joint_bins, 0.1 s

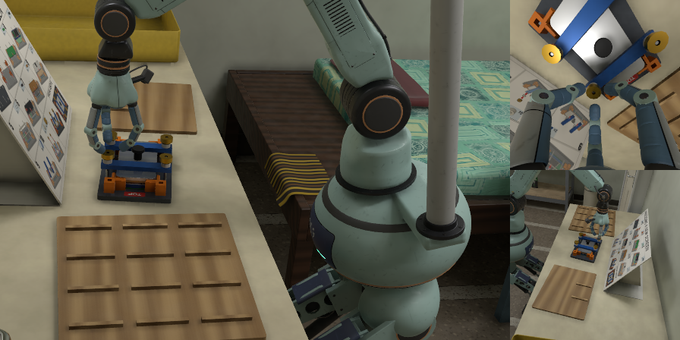R joints 5 16 98 1 54 -104, 470 -42 91, 0 -1 -100, -15 99 -1, 33, tips 0 -24 146, 21 12 146, -21 12 147. Torso joints 152. Base. Camera 607 1414 837, -25 -85 -47, -97 23 11

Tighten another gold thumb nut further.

128 129 128 128 126 87 59 128 128 128 128 128 128 128 128 128 128 128 128 128
